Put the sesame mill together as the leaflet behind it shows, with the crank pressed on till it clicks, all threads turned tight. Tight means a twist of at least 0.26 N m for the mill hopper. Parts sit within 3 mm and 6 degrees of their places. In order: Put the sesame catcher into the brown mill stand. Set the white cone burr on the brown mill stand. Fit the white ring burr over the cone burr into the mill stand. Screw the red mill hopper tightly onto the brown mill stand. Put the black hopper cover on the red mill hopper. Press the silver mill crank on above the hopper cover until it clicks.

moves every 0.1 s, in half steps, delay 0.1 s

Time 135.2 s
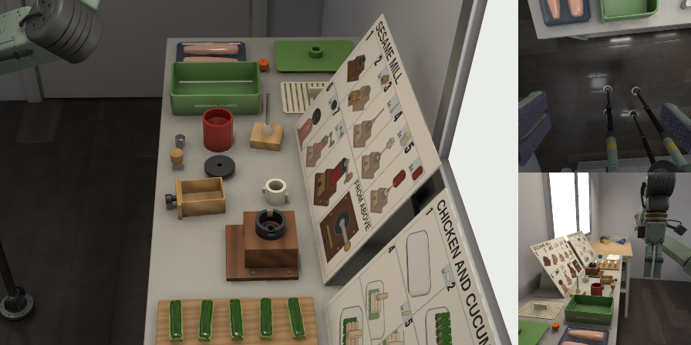C542 R430694594500600500494500400120e428668511

hold
B501499496
B505498484
B510495468
B515493453
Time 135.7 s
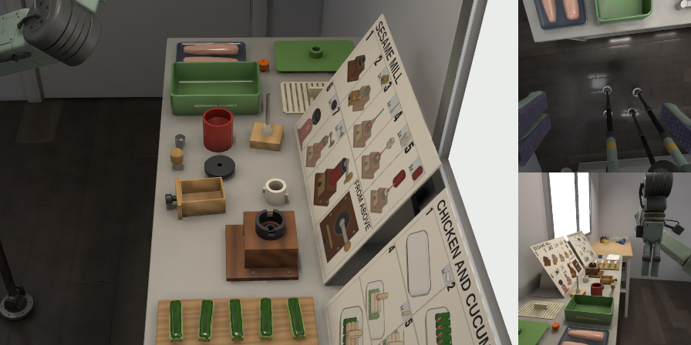C542 R432694590500600500492500400120e428668509

B519491442
B522489433
B522488430
B522489430
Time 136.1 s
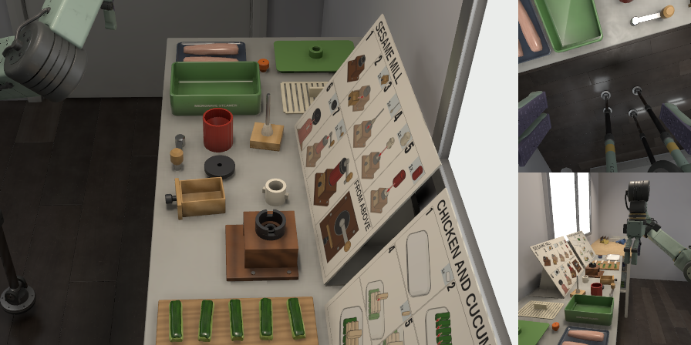C542 R445694559500600500472500404120e424668478

B520490435
B518491443
B514493455
B510495469
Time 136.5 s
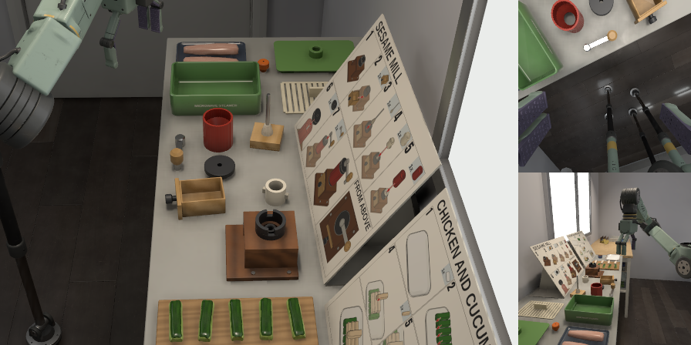C542 R450694531500600500456500410120e417669455

B504498487
hold
hold
hold
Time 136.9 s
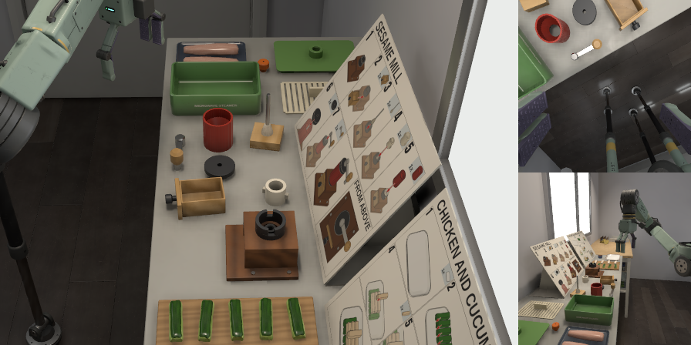C542 R451694527500600500454500411120e415669452

hold
R502498494500498500460
R506498484500494500460
R512516466500488500460
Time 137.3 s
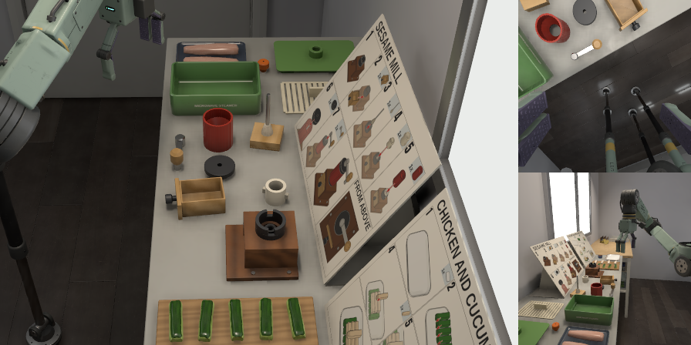C542 R451694526500600500456500410117e415669451

R518540452500482500460e480534468
R522564438500472500460e464540458
R524574434500466500460e450532458
R522582434500464500460e446528460
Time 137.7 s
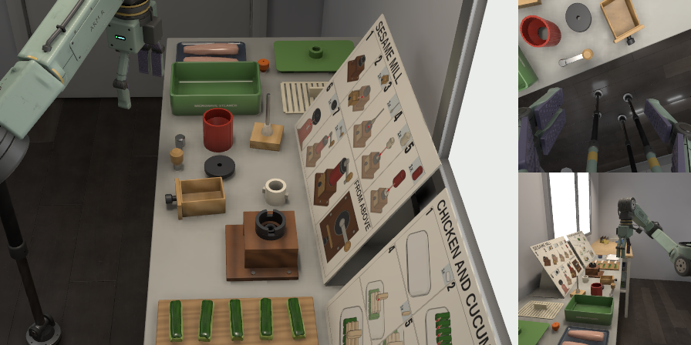C542 R454703516500600500470500405088e411675446

R522584436500464500460e452532464
R520584442500462498468e460536470
R520588444500462498500e462536474
R516586452498466498500e472542476
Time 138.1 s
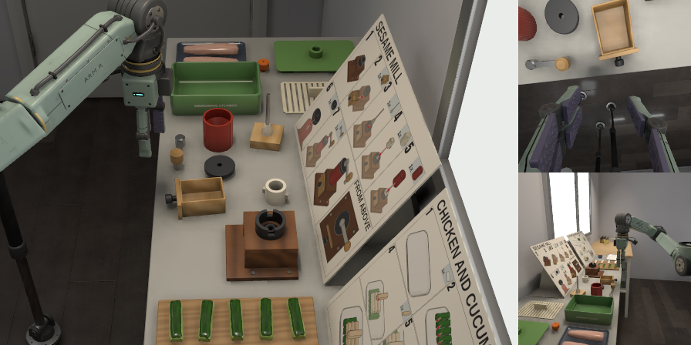C542 R459724501500600501500501400047e400684437

R512578462498474500500e486550480
R508562476500482500500e494542488
R504542488500488500500
R502518498
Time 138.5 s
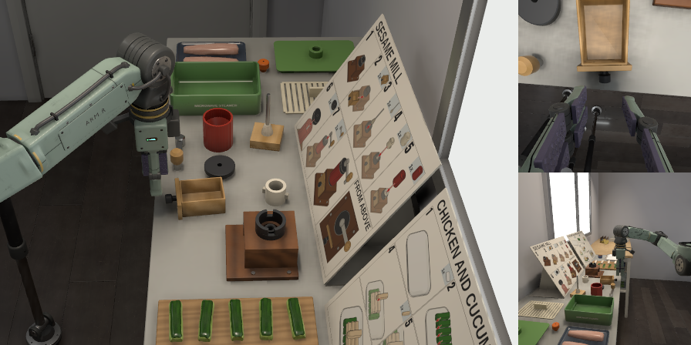C542 R461737496500600500514500401042e398692434

hold
hold
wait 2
R502512500
R506526500
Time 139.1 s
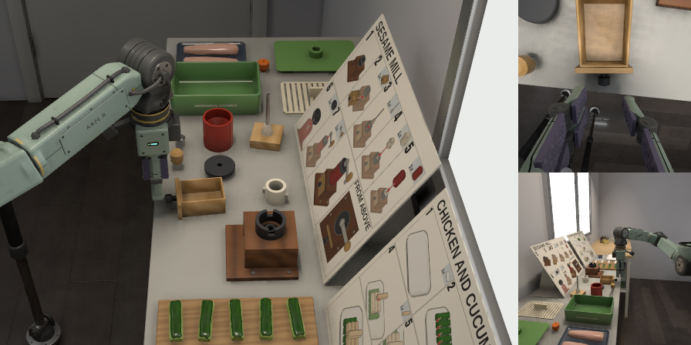C542 R461737496500600500515500401042e398693434

R508540502
R510546502
R510542502
R508530502
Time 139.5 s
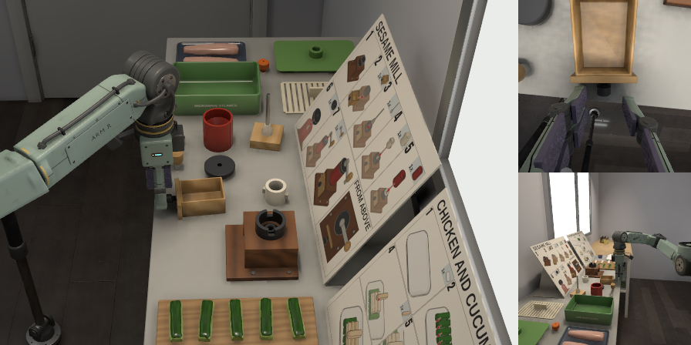C542 R463746496500600500515500401042e400698434

R502516502
hold
hold
R500498500500500500460
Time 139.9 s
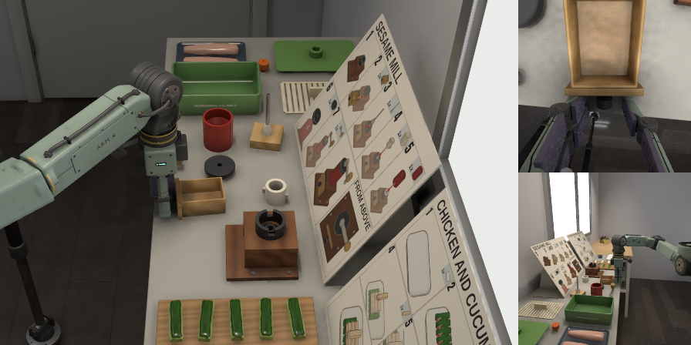C542 R464749496500600500515500401042e400699434

R500498500500500500460
R500500500500500500460
R500500500500500500464
hold
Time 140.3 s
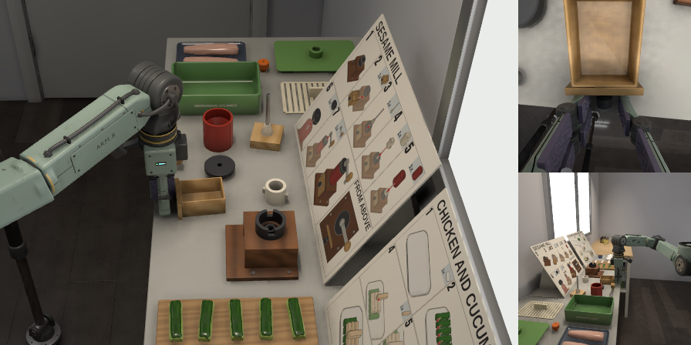C542 R464749496500600500515500401028e400699434

hold
hold
hold
hold
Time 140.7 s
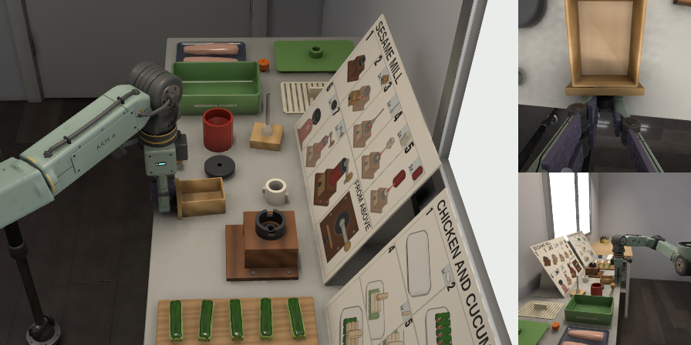C542 R464749497500600500515500401016e400699434

hold
R500500498
R494494494
R488486486500502500500
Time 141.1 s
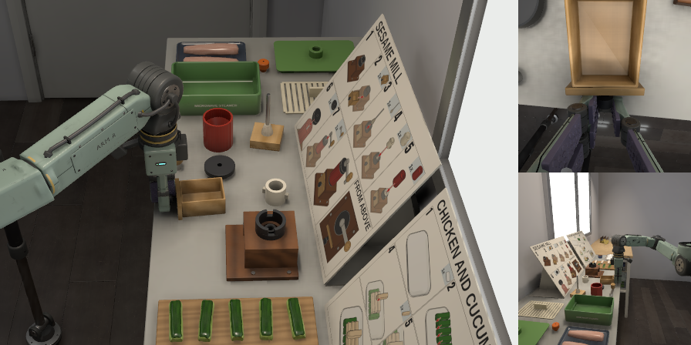C542 R464749496500600500515500401015e400699434

R484478464500504500500e458488488
R486476438500506500500
R494480416500508500500
R501488406500510500500
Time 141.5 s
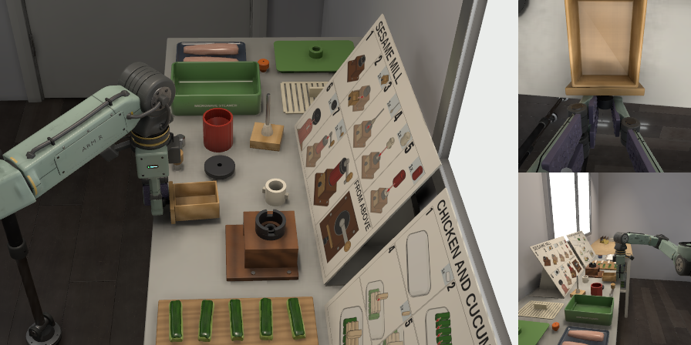C542 R461745489500600500512500401015e392698432

R509496408500510500500
R516504422498508500500e472506494
R518510448498506500500e490502498
R516512472
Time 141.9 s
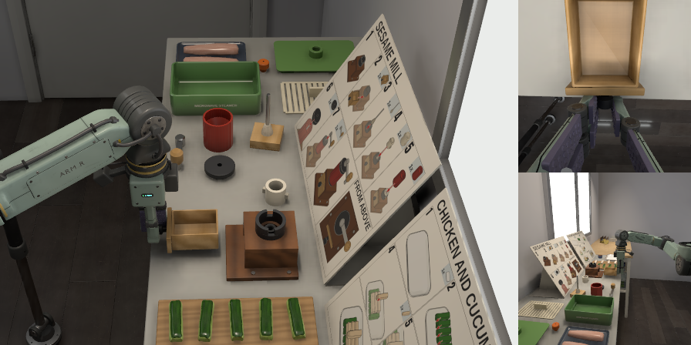C542 R463744469500600500505500400015e384700430

R510508492
hold
R502500500
hold
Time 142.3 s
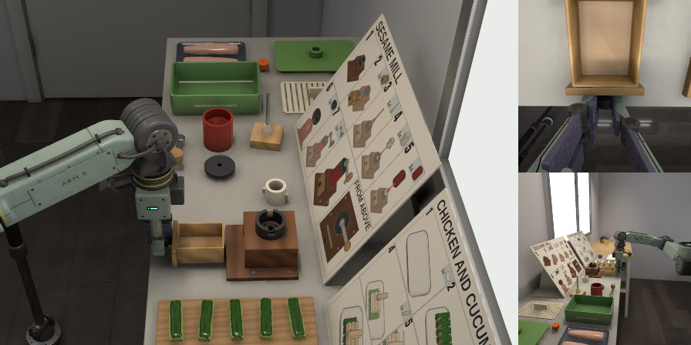C542 R465745467500600500504500400015e384700430

R502500500
R512500502
R524502502
R534504502
R536504504498500498500
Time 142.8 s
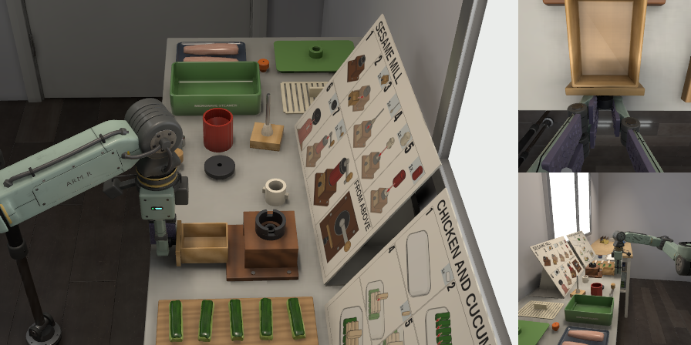C542 R468746467499600500504500400015e388701430

R534502504
R532500502
R532500502e526490508
R538500500
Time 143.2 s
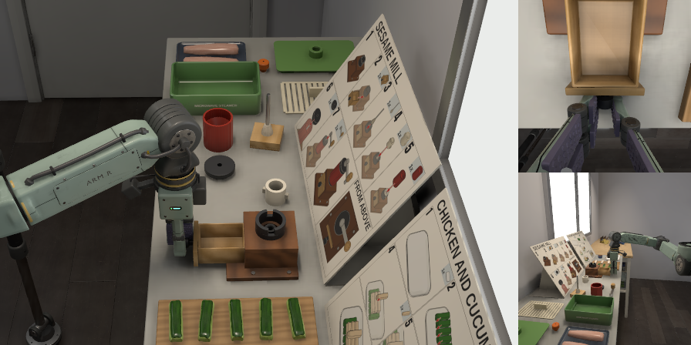C542 R475746468500600499504499400015e395700432

R548500502
R558500502
R556500504
R548500502
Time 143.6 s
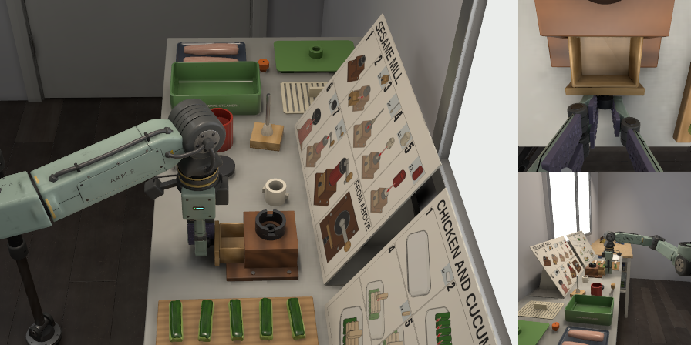C542 R484746468500600500504500400015e402699434

R534500502
R524500500
hold
R504500500
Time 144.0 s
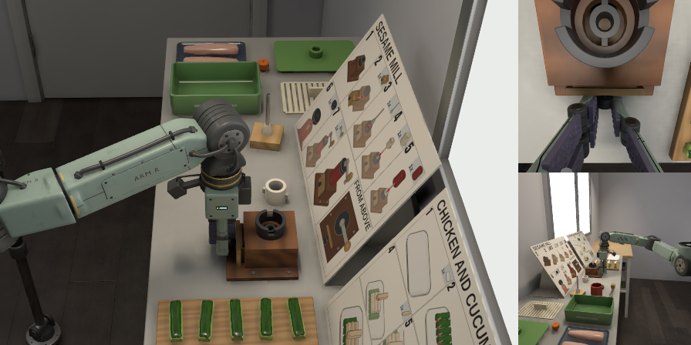C542 R492746468500600499504499400015e409700437

hold
hold
R500500500500500500519
hold
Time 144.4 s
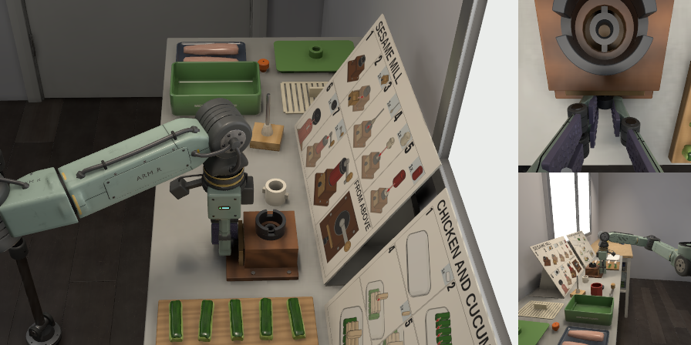C542 R492746468500600499504499400016e409700437

hold
hold
hold
hold
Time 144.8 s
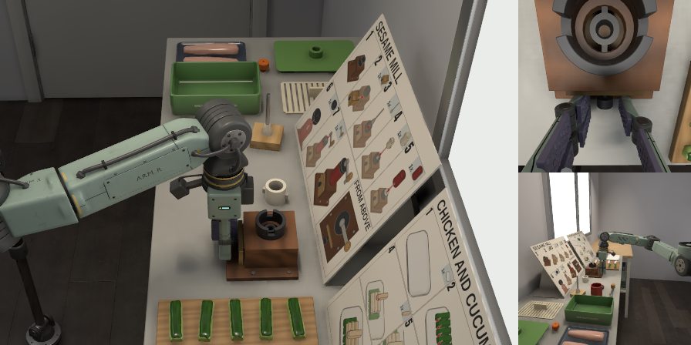C542 R492746468500600499504499400034e409700437

R498492502
R496482502
R494464512500500496500e492478500
R492444530502500492500e492468502
R496430552502500490500e498464506
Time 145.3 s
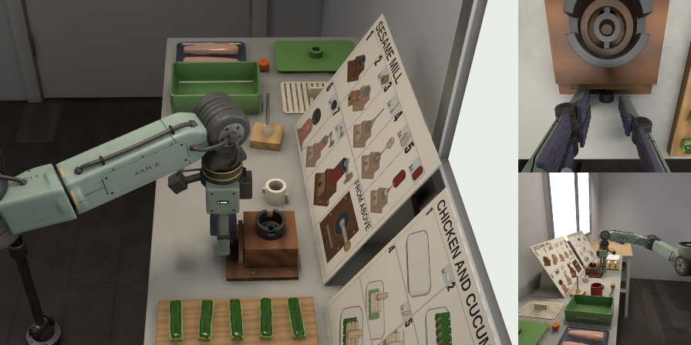C542 R492742469501600499504499400034e408698437

R506428572500500488500e514464514
R516436586500500486500e526468520
R521446592502500484500e532470524
R523454596502500484500e536472528
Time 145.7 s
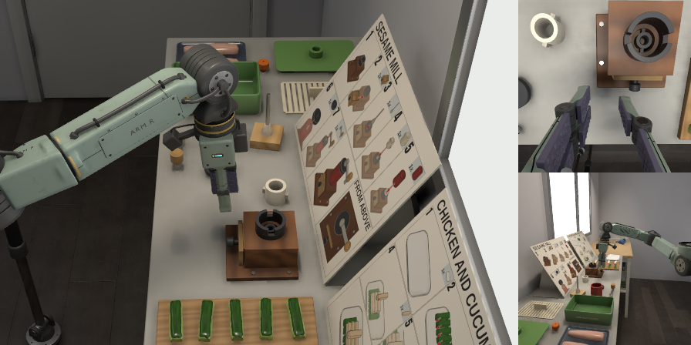C542 R493727485512599500504499400034e412689441

R527458600502500484500e540472532
R529464598502500484500e544476536
R531466600502500482500e546476540
R531472602502500482500e546476544
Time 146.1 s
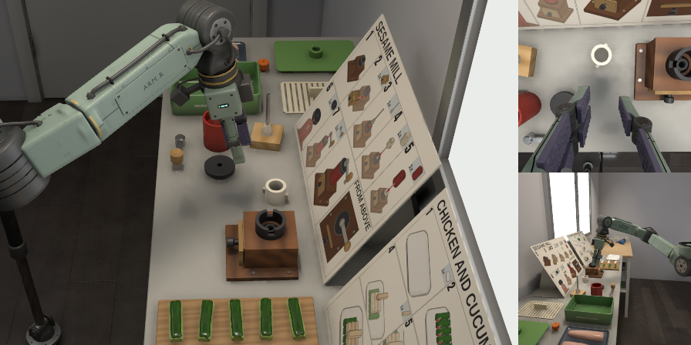C542 R499718506523597501504500400034e421683448

R531476602502498484500e548476548
R533482602502498484500e550480552
R535486604502500484500e550482556
R535494600500500486500e556498560
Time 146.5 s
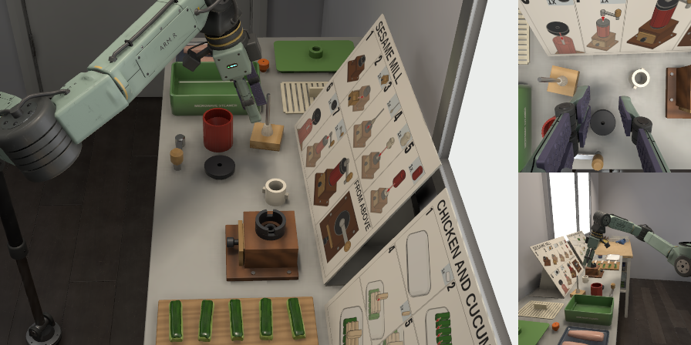C542 R504714524533594501504500400034e429679456

R531504592500500488500e558520556
R524516570502500490500e544526540
R514522544
R506518518502500496500
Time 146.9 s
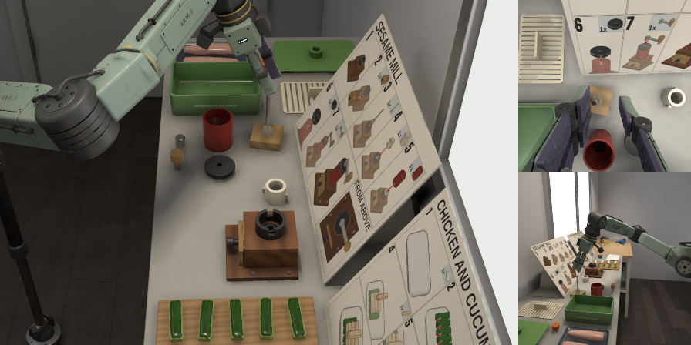C542 R511715544541591501504500400034e441682469

hold
hold
R500500498
hold
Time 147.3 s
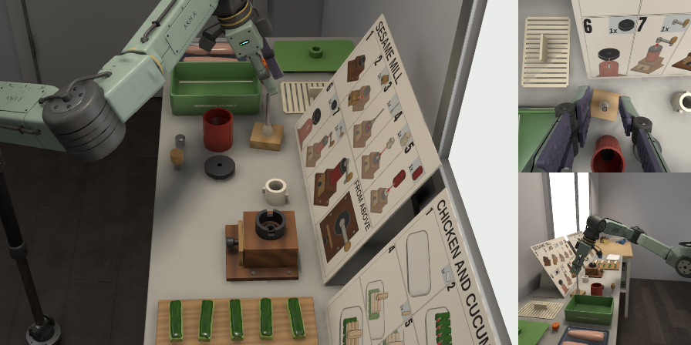C542 R512717546542591502504500400034e441682468

R500508500
R500520500
R500536500
R500552500
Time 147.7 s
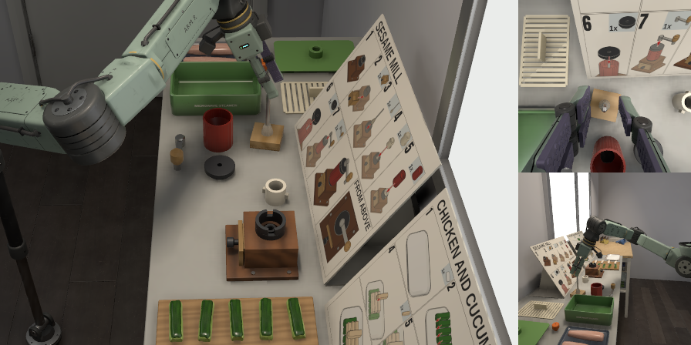C542 R512720546542591502504500400034e441683468

R500560500e502524490
R500552498
R500542500
R500534500
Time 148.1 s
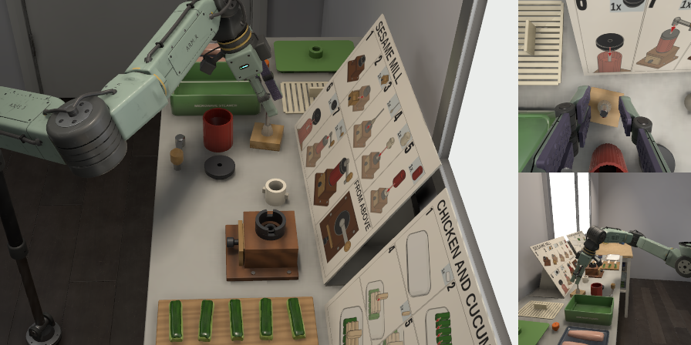C542 R512732545542591502504500400034e442689466

R500522500
hold
hold
hold
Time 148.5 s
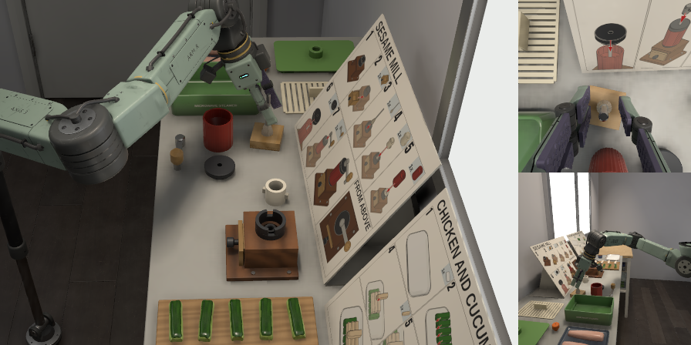C542 R512735546542591502504500400034e442691466

R500500500498500500466
hold
hold
hold
hold
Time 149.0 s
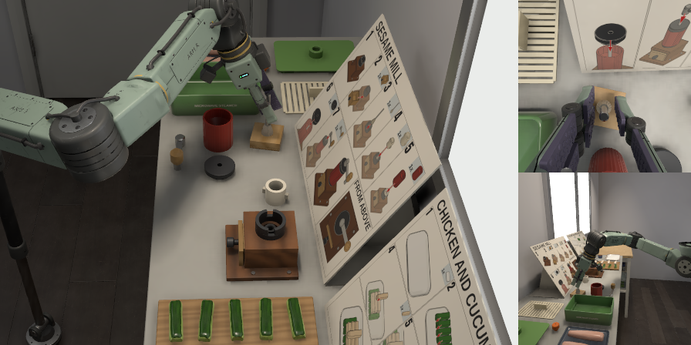C542 R512735546542591501504500400016e442691466

hold
hold
hold
hold
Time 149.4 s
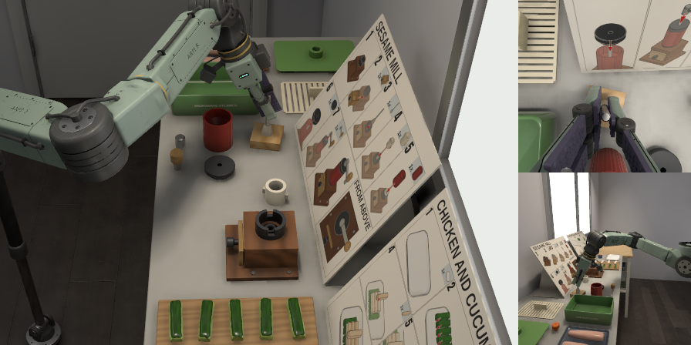C542 R512735546542591501504500400007e443691466

hold
R500494500
R500482500
R500462492
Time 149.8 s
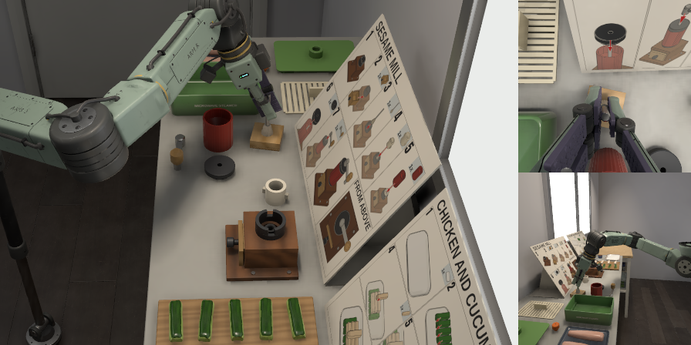C542 R512734545542591501504500400007e442690466

R500442480e486472494
R500432458e474470480
R500436434e464478466
R502446414e458490456
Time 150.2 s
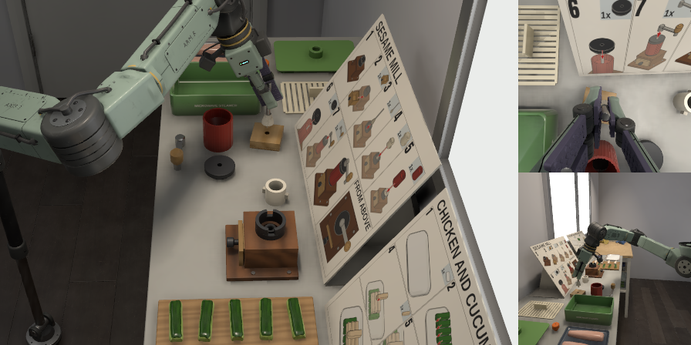C542 R512724541542591501504500400007e440686464

R501454406e452492452
R501462402
R501468400
R501474396
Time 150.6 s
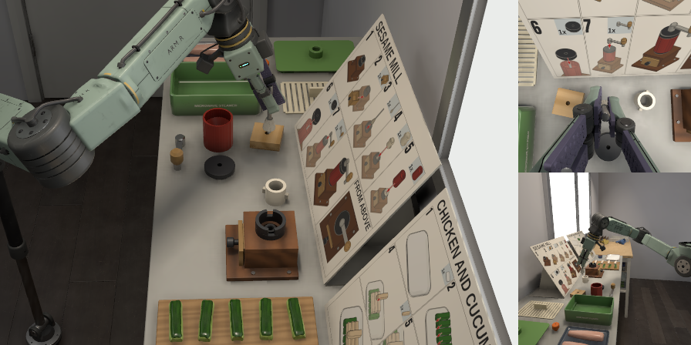C542 R512713520542591502504500400007e428685453

R501478394e452508460
R499482396e452508462
R499486396e454510466
R501492394e456514468
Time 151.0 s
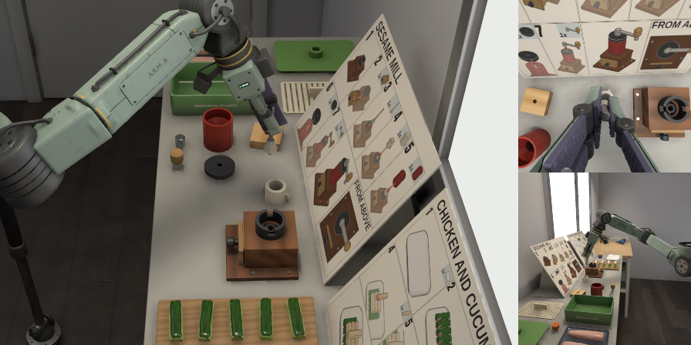C542 R512709501542591502504500400007e421686447

R501498394e460516472
R501504398e464520474
R499514408e470522478
R500522432e474520482
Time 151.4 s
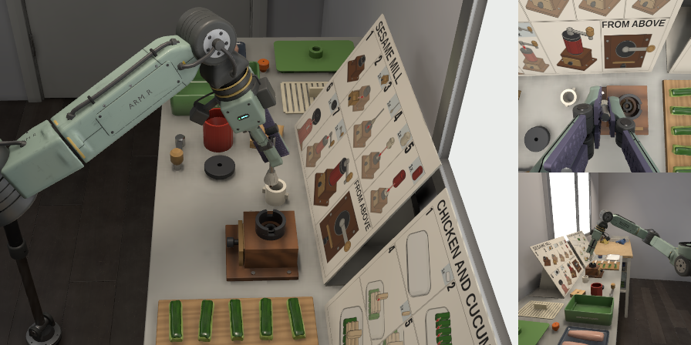C542 R512709477542591502505500400007e411691440

R500526462e482516488
R500518484
R500508498500500500500
R500502500
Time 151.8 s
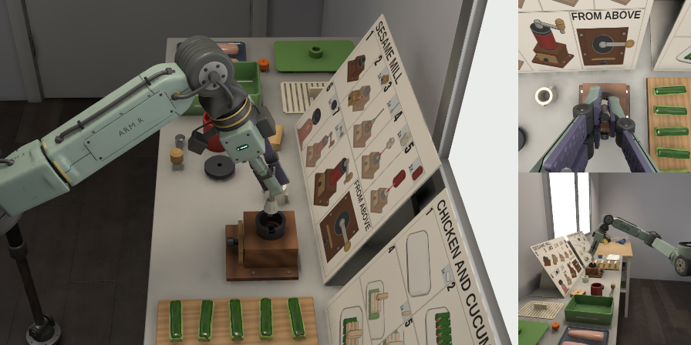C542 R512713469542591501504500400007e409693438

hold
hold
R500510502
R500520502498502500500
R500530500
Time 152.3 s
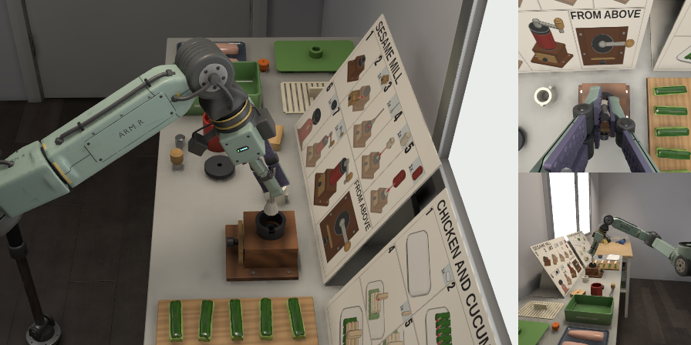C542 R512714469542591502504500400007e409694438

R500534500
R500532500
R500526500
R500520500
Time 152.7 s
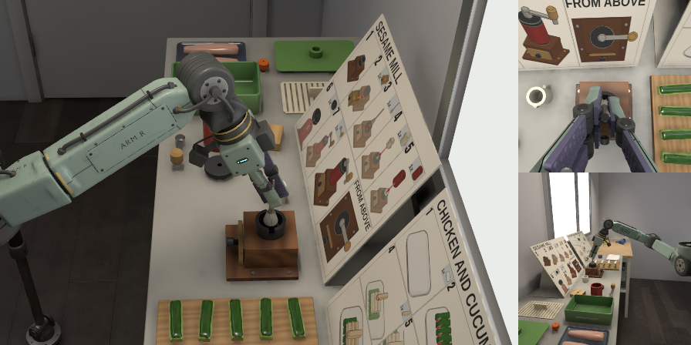C542 R512720470542591500504499400007e408697437

R500516500
R500510500
hold
hold
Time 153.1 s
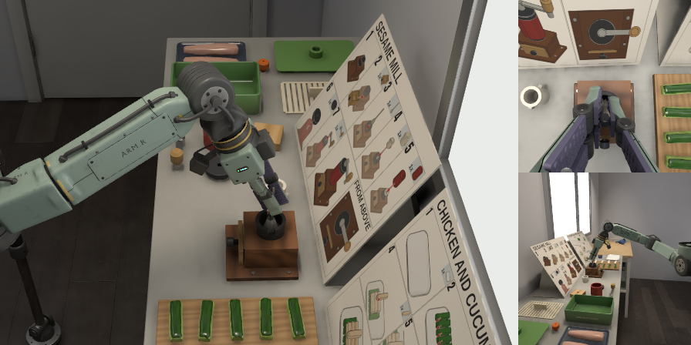C542 R512724470542591501503499400007e408700437

R500502500500500500523
hold
hold
hold
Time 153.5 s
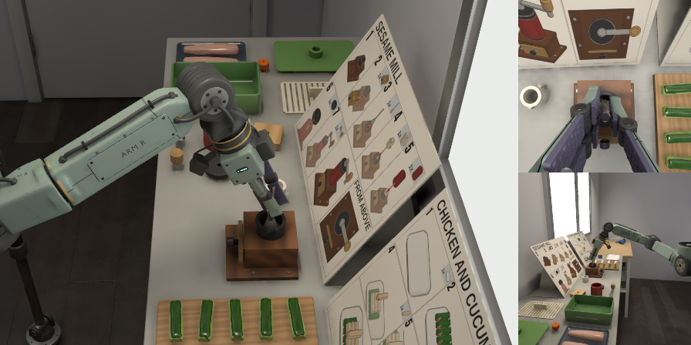C542 R512724470542591500503499400018e408700437

hold
hold
R498494500500500500528
R492484500500498502500e494482500
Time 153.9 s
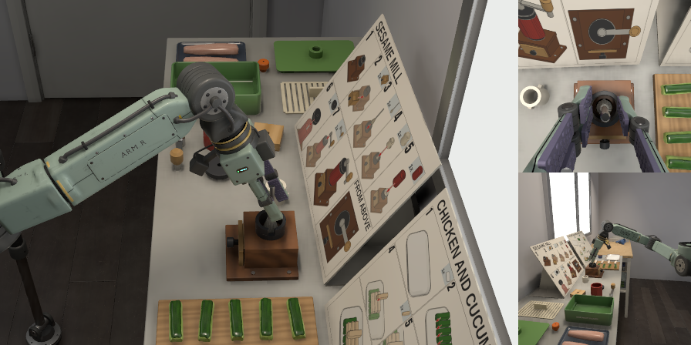C542 R512724470542591500503499400030e408700437

R484466500500498504500
R474444504500496508500
R468426514500494512500
R468414526498494516500
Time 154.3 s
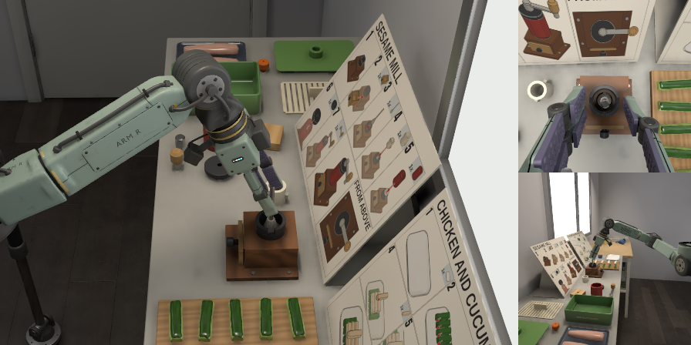C542 R508715470539592501506499400054e407693438

R476422544498494518500e532436534
R490446560498494518500e542446540
R508480574498492518500e554464544
R524516580498492518500e566484548
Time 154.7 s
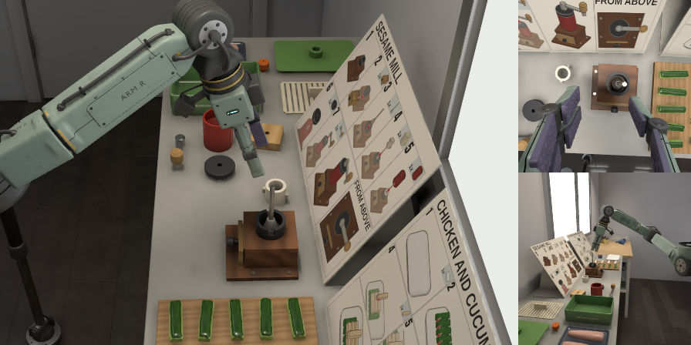C542 R504702478529596502510499400058e413684443

R532548580498492520500e570502548
R534568572498492520500e570516546
R532580560498492518500e562526540
R526588548498494516500e552534534
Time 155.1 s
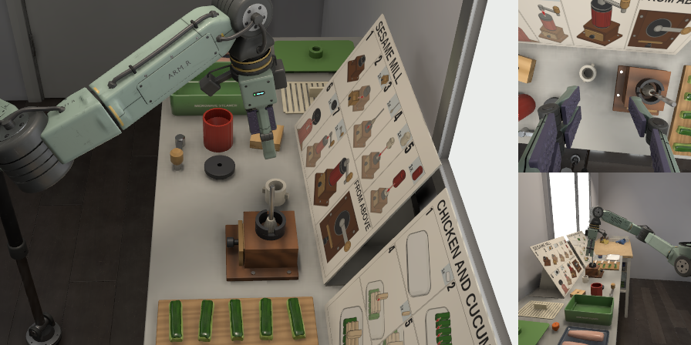C542 R511712495513599502516499401058e430684455

R522592538498494516500e542538528
R516588524498494514500
R508570512498496510500
R502550506498498506500
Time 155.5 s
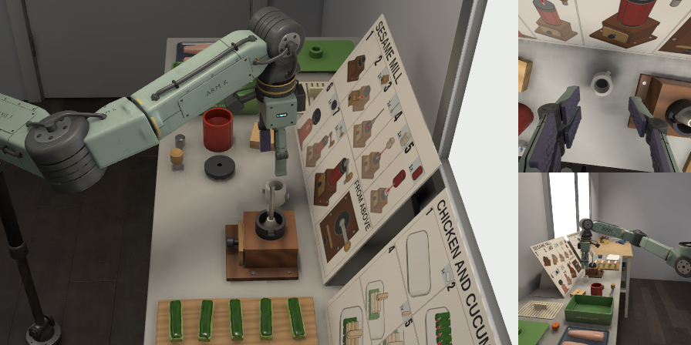C542 R514728502503600501520500402058e436690459

R500526502
hold
hold
hold
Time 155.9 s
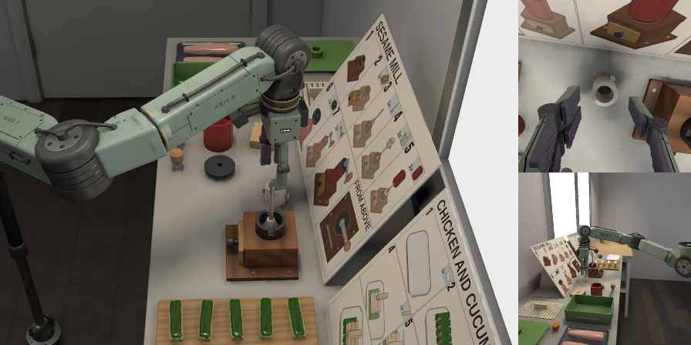C542 R515735503500600500521500402058e438694459

R500508500
R500518500
R500532500
R500538498e498512494
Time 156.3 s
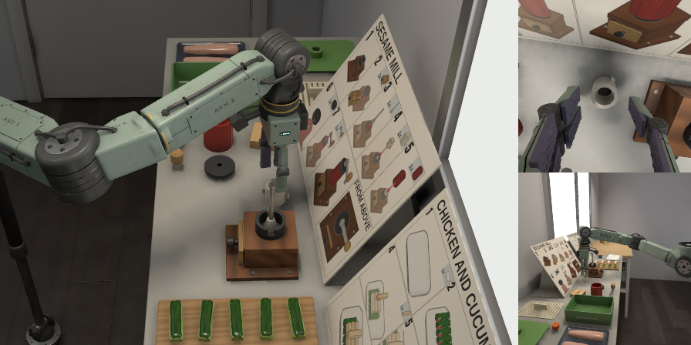C542 R515737503500600500521500402058e438695459

R500534500
R500524500502498500460
R500512500502498500460
R500504500500500500460
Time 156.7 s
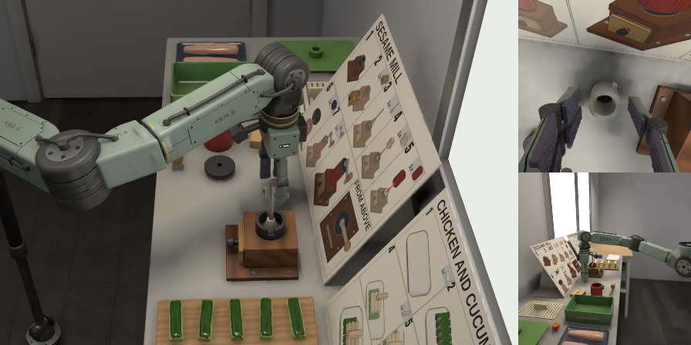C542 R515744503500600500522500402054e438698458

R500500500500500500460
R500500500500500500460
R500500500500500500490
R500500500500500500490
